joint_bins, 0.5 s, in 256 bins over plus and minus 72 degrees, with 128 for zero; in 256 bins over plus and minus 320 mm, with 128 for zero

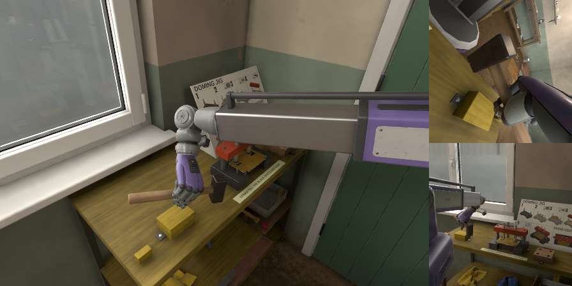R joints 9 78 274 36 -95 -165, 762 5 852, 39 32 -86, -78 61 -13, 0, tips 17 47 120, 23 55 121, 5 38 118, -8 29 62, -18 31 57. Torso joints 703. Base. Camera 534 443 1367, 25 -80 -55, -95 -31 3

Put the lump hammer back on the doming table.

128 128 127 128 128 128 0 128 128 128 128 128 128 128 128 128 128 128 128 128 128 128 128 162 98 128
